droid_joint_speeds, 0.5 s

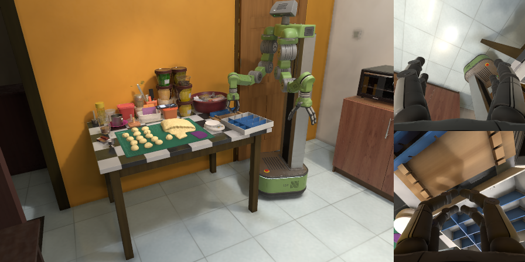R joints -43 14 45 45 133 130 -2, 454 154 75, 1 1 -100, -100 4 -1, 2, tips 18 -9 146, 18 9 146, -18 9 145, -18 -9 146. L joints 87 -22 80 58 66 -155 113, 103 589 137, 0 0 -100, 69 -72 0, 126, tips 18 74 147, 18 -74 147, -18 -74 147, -18 74 147. Torso joints 679. Base. Camera 853 2129 754, -5 -92 -39, -100 7 -4

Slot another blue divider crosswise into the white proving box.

[0.10, -0.45, 0.22, 0.38, -0.17, 0.24, 0.43, 0.96, 0.000, -0.009, 0.005, 0.000, 0.014, 0.007, 0.000, 0.013, 0.007, 0.000, -0.012, 0.007, 0.00, 0.00, 0.00, 0.00, 0.00, 0.00, 0.00, 0.00, 0.000, 0.000, 0.000, 0.000, 0.000, 0.000, 0.000, 0.000, 0.000, 0.000, 0.000, 0.000, 0.000, 0.000, 0.000, 0.000]
